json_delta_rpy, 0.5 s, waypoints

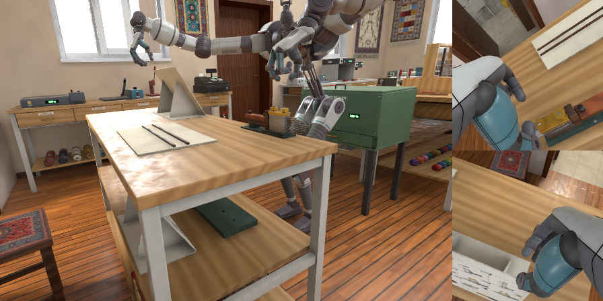R 855 -409 1142, -51 23 -83, 86 9 -51, 30, tips 22 33 153, 30 83 155, 6 83 155. L 562 557 1006, -1 0 -100, -99 -12 1, 23, tips 24 -27 133, 25 -88 135, 9 -54 93. Camera 1109 1271 1034, -39 -88 -29, -91 42 -4

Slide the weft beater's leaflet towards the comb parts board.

{"right": {"position": {"x": -14.3, "y": 2.9, "z": -30.5}, "rotation": {"roll": -0.6, "pitch": -0.6, "yaw": -0.1}, "grip": 0.26, "thumb": {"thumb_x": -0.4, "thumb_y": -0.4, "thumb_z": 0.4}, "index": {"index_x": 0.0, "index_y": 0.1, "index_z": -0.7}, "middle": {"middle_x": 0.0, "middle_y": 0.4, "middle_z": 0.0}}, "left": {"position": {"x": -5.6, "y": 29.9, "z": 6.5}, "rotation": {"roll": -0.2, "pitch": -0.1, "yaw": -0.4}, "thumb": {"thumb_x": 0.1, "thumb_y": 0.3, "thumb_z": -0.1}, "index": {"index_x": -0.2, "index_y": 0.0, "index_z": -0.1}, "middle": {"middle_x": 0.0, "middle_y": 0.0, "middle_z": 0.1}}}
